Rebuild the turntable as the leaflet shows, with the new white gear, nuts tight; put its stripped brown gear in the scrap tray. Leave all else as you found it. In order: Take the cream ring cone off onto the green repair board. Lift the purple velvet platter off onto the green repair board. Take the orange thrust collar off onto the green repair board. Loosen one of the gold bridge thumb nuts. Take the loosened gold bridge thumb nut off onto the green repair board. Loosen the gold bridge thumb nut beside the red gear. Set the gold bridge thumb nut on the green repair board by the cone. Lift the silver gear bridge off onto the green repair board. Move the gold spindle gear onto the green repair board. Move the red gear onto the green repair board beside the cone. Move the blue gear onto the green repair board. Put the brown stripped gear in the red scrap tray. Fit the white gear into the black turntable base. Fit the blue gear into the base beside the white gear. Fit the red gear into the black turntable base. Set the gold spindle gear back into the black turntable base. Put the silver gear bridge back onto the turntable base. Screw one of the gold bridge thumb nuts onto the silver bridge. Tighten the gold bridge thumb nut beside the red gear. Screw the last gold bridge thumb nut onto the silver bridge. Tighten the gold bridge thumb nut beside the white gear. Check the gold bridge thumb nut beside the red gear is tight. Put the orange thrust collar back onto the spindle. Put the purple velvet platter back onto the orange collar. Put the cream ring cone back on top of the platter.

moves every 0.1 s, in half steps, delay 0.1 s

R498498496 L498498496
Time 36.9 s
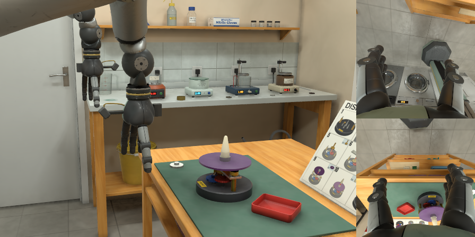C514 R474583475500600501465500594126t500425645i523574647m500574647r477574647e476483406 L423566584501600500535500406126t500576645i523426647m500426647r477426647e354460578

R498494496 L498492496
R500480498e500484502 L498480498e506482499
R500464498e500466502 L500462498e506466499
R498450498e500456502 L500450496e506456499
R498450496e500456500 L498448496e504456498
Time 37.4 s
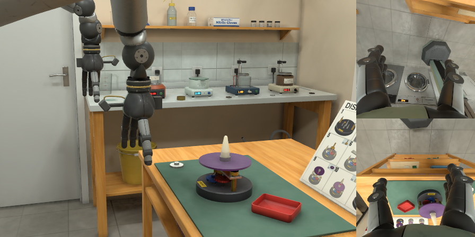C514 R474577475500600500465500594126t500425645i523574647m500574647r477574647e475479406 L423560584501600500535499406126t500576645i523426647m500426647r477426647e354456577

R498454496e500458500 L498452496e506458497
R500460496e500462502 L498458498e506460499
R500462498e500464504 L498462498e508462501
R500466498e502466504 L500466498e508464503
R498476498e502472504 L500476496e511470505
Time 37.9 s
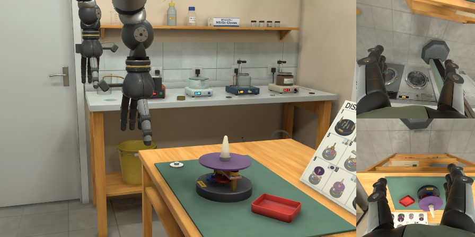C514 R474565475500600500465500594126t500425645i523574647m500574647r477574647e475468405 L423548584501600500535499406126t500576645i523426647m500426647r477426647e354445577

L498490496
hold
hold
hold
hold
B501501500
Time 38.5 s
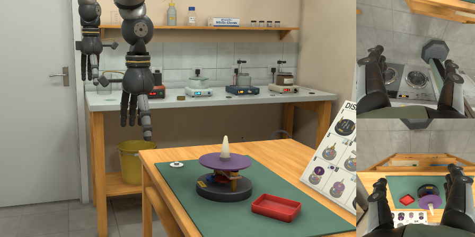C514 R474564475500600500465500594126t500425645i523574647m500574647r477574647e475464406 L423547584501600500535499406126t500576645i523426647m500426647r477426647e354441578

B506506499
B512513498
B520520497
B526527496
B532532495
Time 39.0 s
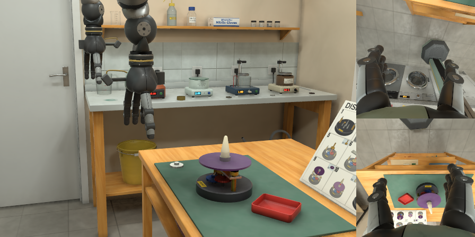C514 R477563480500600501466499594126t500425645i523574647m500574647r477574647e478464412 L426546589501600500535500406126t500576645i523426647m500426647r477426647e359441584

B536537495
B541542494
B544546493
B547548493
B548549493
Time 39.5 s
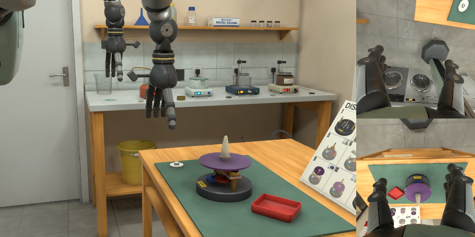C514 R490564505500600501468500595126t500425645i523574647m500574647r477574647e489464436 L442546615501600500533500405126t500576645i523426647m500426647r477426647e373441611

B547548493
B546547493
B545545493
B542543493
B538539494
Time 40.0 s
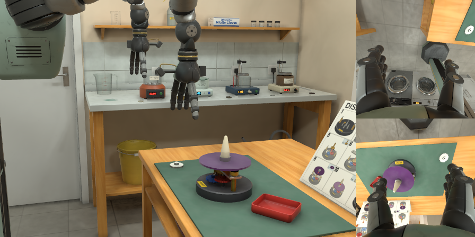C514 R507564535500600500470500595126t500425645i523574647m500574647r477574647e504464465 L462547646501600500530499405126t500576645i523426647m500426647r477426647e393441643

B532533495
B527527496
B520521497
B514515498
B507507499
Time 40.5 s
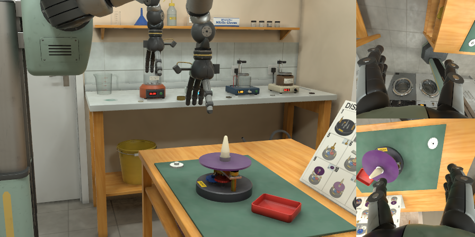C514 R519564554500600500472500596126t500425645i523574647m500574647r477574647e515464484 L475547666500600499528499404126t500576645i523426647m500426647r477426647e406441664

hold
hold
hold
hold
hold
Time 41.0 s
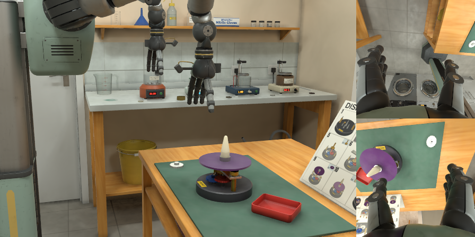C514 R519563555500600501472499596126t500425645i523574647m500574647r477574647e516464486 L476546667501600500528500404126t500576645i523426647m500426647r477426647e407441667

hold
Ri500506498r500506498
Ri500516492r500516492
Ri500516491r500516491
Ri500522486r500522486
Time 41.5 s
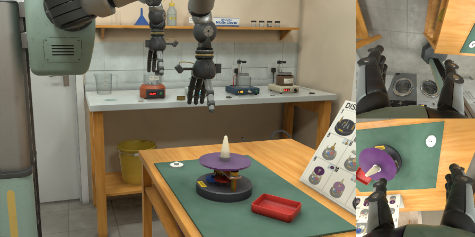C514 R519564556500600500472500596126t500425645i523580644m500574647r477580644e516464486 L477547668501600500528499404126t500576645i523426647m500426647r477426647e407441667

hold
Ri500511492r500511492
hold
Ri500502498r500502498
R499496492500496500500t500502500m500498500
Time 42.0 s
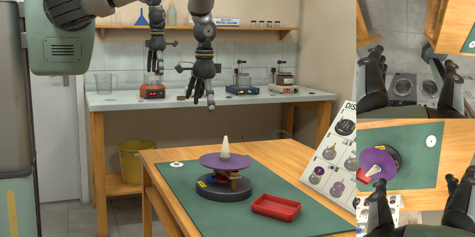C514 R520564556500600500472500596126t500424645i523601630m500574647r477601630e516464486 L477547668501600500528499404126t500576645i523426647m500426647r477426647e408441667

R502492482500484500500t500506500m500495500
R508486467500466500500t500509500m500492500
R516486444500442500500t500510500m500490500
R522488425500422500500t500510500m500490500
R525492411500406500500t500508500m500489500e485474431
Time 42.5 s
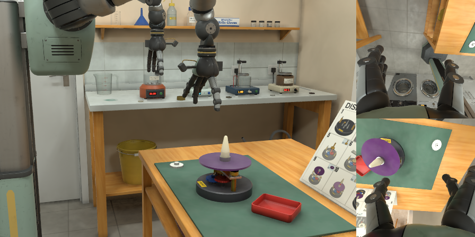C514 R522561549500600500448500586114t500433645i523602629m500565647r477602629e515462480 L476547668501600500528499404126t500576645i523426647m500426647r477426647e407441667

R528494408500400500500t500507499m500489499e481474432
R528496408500400502500t500506499m500489499e481482434
R525498415500406502500t500506500m500490500e481488440
R522502425500418500500t500507500m500489500e486506443
R518506440500434500500t500508500m500489500e493520452
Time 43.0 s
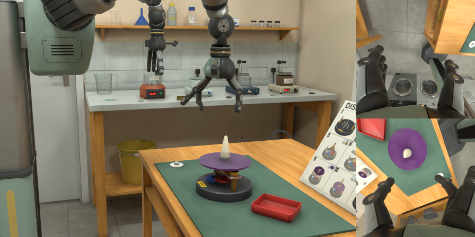C514 R530560525500600501401500512088t500443645i523602629m500549646r477602629e510456460 L476546668501600500528499404126t500576645i523426647m500426647r477426647e407441667

R509508457498452500500t500509500m500488500
R505508473500470498500t500509500m500488500
R503504488t500509500m500489500
R500500496t500509500m500495500
Rt500509500m500496500
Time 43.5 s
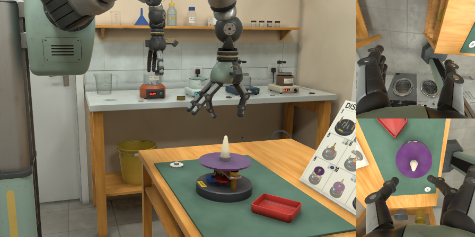C514 R533562515500600501404500473060t500454645i523602629m500532647r477602629e508459452 L477546668501600500528500404126t500576645i523426647m500426647r477426647e408441667

Rt500509500
Rt500510500
Rt500501500m500498500
R496498496t500509498i500497502m500484496r500497502
Rt500502499i500501500m500499500r500501500
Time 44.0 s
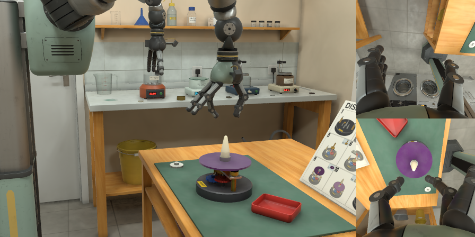C514 R533562515500600500404500473045t500465645i523602629m500528646r477602629e508459452 L477547668501600500528499404126t500576645i523426647m500426647r477426647e408441667

Rt500505500i500501499r500501499
hold
Rm500504501
hold
R500510500
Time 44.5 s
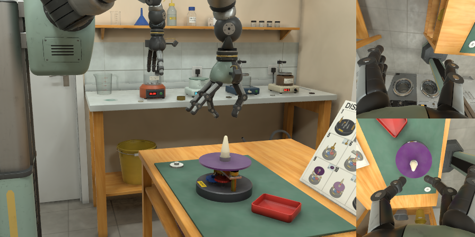C514 R532562515500600500404500473039t500470645i523602629m500526646r477602629e508459451 L477547668501600500528499404126t500576645i523426647m500426647r477426647e408441667

R500528504500498500500
R503542506e520540514
R502550504e521550512
R500544502500500500500
R498528500
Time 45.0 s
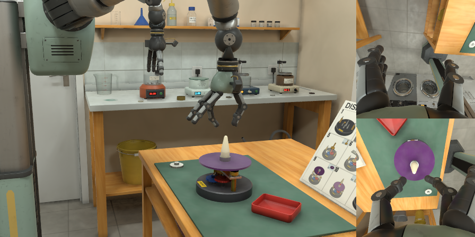C514 R533571516500600500404500472039t500471645i523602629m500527647r477602629e511466453 L476547668501600500528499404126t500576645i523426647m500426647r477426647e408441667

R496514498
hold
hold
hold
hold
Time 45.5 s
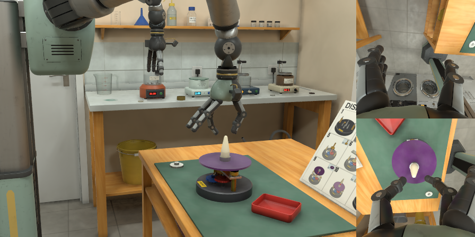C514 R533575516500600500404500472039t500471645i523602629m500527647r477602629e512468454 L476546668501600500528499404126t500576645i523426647m500426647r477426647e407441667

R502512498
R504526498
R502540498
R498548498
R498548498500500500500
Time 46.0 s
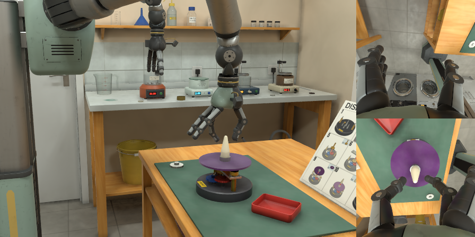C514 R534582516500600500404500472039t500471645i523602629m500527647r477602629e513471455 L477547668501600500528499404126t500576645i523426647m500426647r477426647e408441667

R498544498t500502500m500498500
R496532498t500505500m500495500
R498520498t500505500m500495500
R498510498t500505500m500495500
Rt500505500m500495500
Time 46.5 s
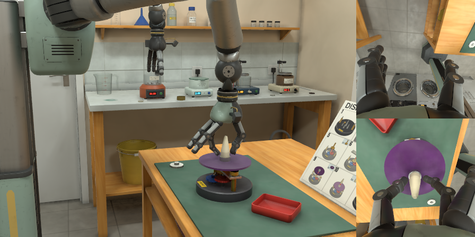C514 R534591516500600500404500472031t500475645i523602629m500523647r477602629e515478457 L477547668501600500528499404126t500576645i523426647m500426647r477426647e408441667

Rt500505500m500495500
Rt500505500m500495500
Rt500501500m500498500
Rt500504499i500499501m500493498r500499501
R498496498t500508497i500495504m500487495r500495504
R498480498t500511496i500494505m500483493r500494505
R498460496i500494505r500494505
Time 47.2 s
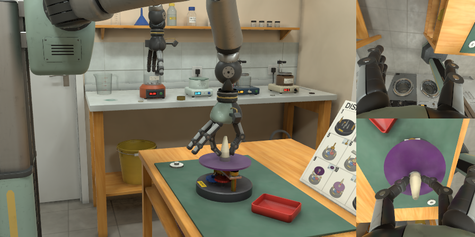C514 R534591516500600500404500472022t500479645i523601630m500518647r477601630e515478457 L477547668501600500528499404126t500576645i523426647m500426647r477426647e408441667

R497448486t500512496i500494505m500484494r500494505
R493450473t500508497i500493505m500489496r500493505
R491460453t500505499i500493505m500493498r500493505
R489474433i500493504r500493504
R485496421i500493504r500493504
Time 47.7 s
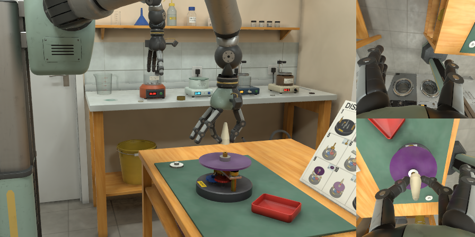C514 R533580511500600500404500472021t500480645i523591638m500518646r477591638e511472450 L476547668501600500528499404126t500576645i523426647m500426647r477426647e408441667

R485522421e471536433
R488550429e475556440
R487576435e481568456
R489592451e489570473
R492596467t500506498m500491497e497568486
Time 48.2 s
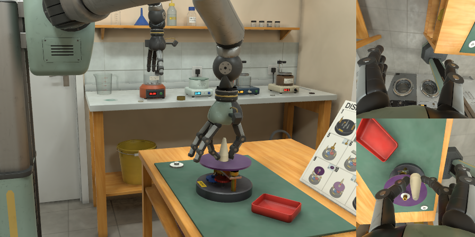C514 R530589491500600500404500472021t500479645i523585642m500518647r477585642e504482432 L476546668501600500528499404126t500576645i523426647m500426647r477426647e408441667

R494592481t500507498i500497501m500490497r500497501
R495582489t500508497i500496502m500488496r500496502
R495564494t500509497i500495502m500486495r500495502
R496550496t500510496i500496502m500485494r500496502
R498538498t500511496m500483494
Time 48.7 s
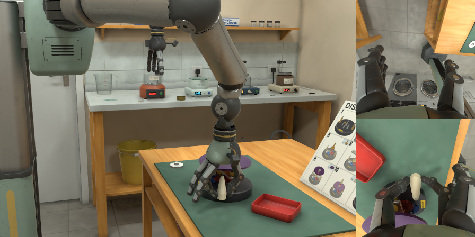C514 R529613486500600500404499472020t500480645i523581643m500518646r477581643e504496432 L477546668501600500528500404126t500576645i523426647m500426647r477426647e408441667

R498528498t500507498m500489497
Rt500502499i500501500m500496499r500501500 L498498498
Rt500499500i500502499m500501500r500502499
Rt500499500
Rt500499500
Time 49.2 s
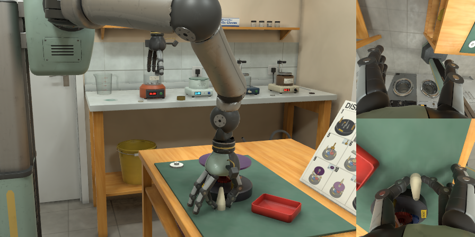C514 R529619486500600500404500472022t500479645i523580644m500519647r477580644e505499434 L477546668501600500528500404126t500576645i523426647m500426647r477426647e408441667

Rt500499500m500501500
Rt500497500m500503500
Rt500492500i500507496m500507500r500507496
Rt500493500i500512493m500507500r500512493
Ri500513492r500513492
R500496500t500500499i500511493m500500499r500511493
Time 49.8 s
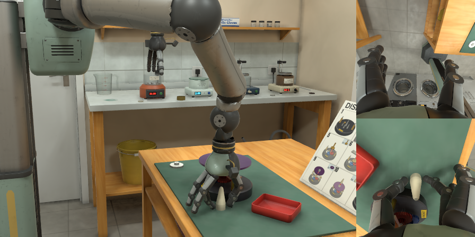C514 R529619486500600500404500472034t500473645i523586641m500525647r477586641e505499434 L477546668501600500528500404126t500576645i523426647m500426647r477426647e408441667

R500486500t500498500i500509494m500502500r500509494
R498474500t500497500i500507495m500503500r500507495
R498460498i500506495r500506495
R498450498
R498444498
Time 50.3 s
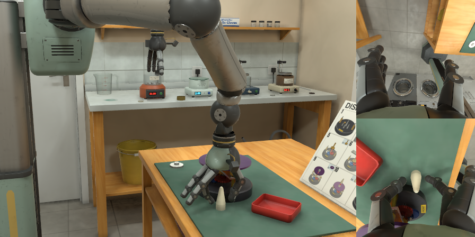C514 R529614486500600500404500472041t500470645i523600631m500529647r477600631e504497432 L477546668501600500528500404126t500576645i523426647m500426647r477426647e408441667

R498442500
R501436508e500466498 Le506500499
R504428518
R507428542
R509432563
